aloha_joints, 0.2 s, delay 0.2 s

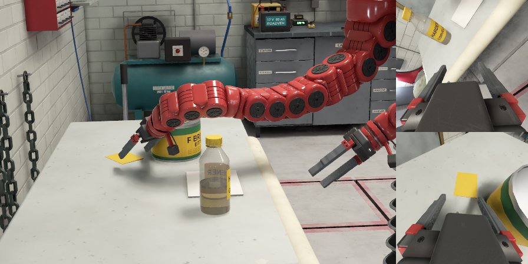R joints 15 22 7 9 -41 -28 66, 608 -642 967, -8 -76 -65, -99 10 1, 80. L joints -7 6 28 37 71 -26 -29, 550 -60 1000, 54 -57 -61, -80 -14 -58, 80. Torso joints 700. Camera 1771 684 1501, -71 -66 -26, -67 74 -2
[-0.125, 0.111, 0.490, 0.641, 1.233, -0.460, -0.506, 1.00, 0.265, 0.390, 0.117, 0.159, -0.712, -0.490, 1.153, 1.00, 0.700]

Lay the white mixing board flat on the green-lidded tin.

[-0.124, 0.111, 0.489, 0.641, 1.233, -0.460, -0.506, 1.00, 0.426, 0.384, 0.000, 0.173, -0.814, -0.505, 1.153, 1.00, 0.700]
